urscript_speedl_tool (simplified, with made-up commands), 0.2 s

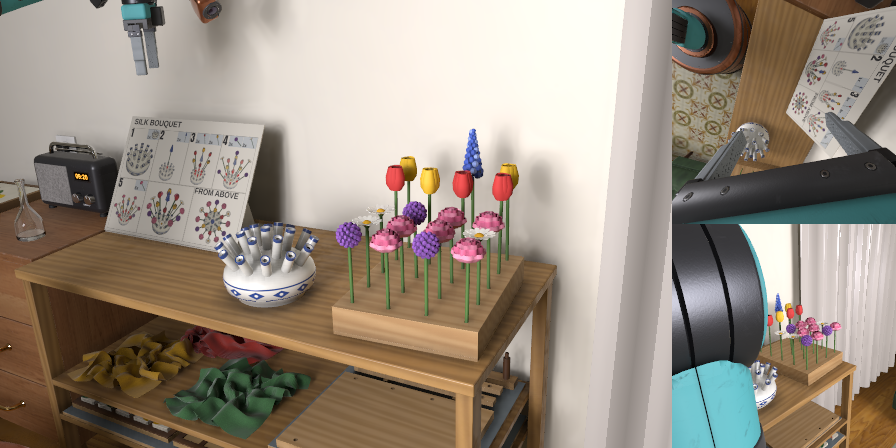R -393 147 1435, 0 100 0, -6 0 100, 110. Base. Camera 570, -2 34 94, 100 6 0

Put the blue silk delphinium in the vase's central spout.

speedl(in_tool([0.004, 0.003, 0.000, 0.00, 0.00, 0.00]), a=5)
rq_move(0)
set_base([0.260, -0.105, -0.31])
